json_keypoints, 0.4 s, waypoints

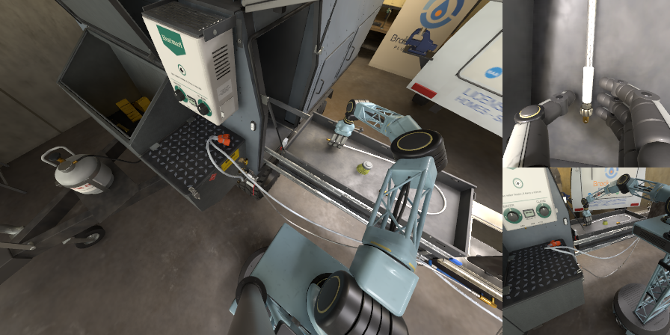R 923 237 972, 0 0 -100, -98 -20 0, 39, tips 0 -32 176, 30 31 178, 0 30 178, -30 30 178. Base. Camera -7 244 1853, 41 31 -86, 61 -80 0
{"arm": {"points": [922.9, 237.3, 1091.9, 952.1, 242.8, 971.9, 894.1, 230.9, 971.9], "thumb": [0.0, -32.3, 176.3], "index": [30.3, 30.6, 178.5], "middle": [0.0, 30.2, 178.4], "ring": [-30.3, 30.2, 178.3]}, "base": [0.0, 0.0, 0.000]}

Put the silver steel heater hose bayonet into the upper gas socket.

{"arm": {"points": [922.8, 237.7, 1089.2, 944.6, 241.2, 969.2, 901.4, 232.3, 969.2], "thumb": [0.0, -24.5, 176.3], "index": [30.3, 21.7, 178.5], "middle": [0.0, 21.4, 178.4], "ring": [-30.3, 22.7, 178.3]}, "base": [-0.1, 0.0, 0.001]}
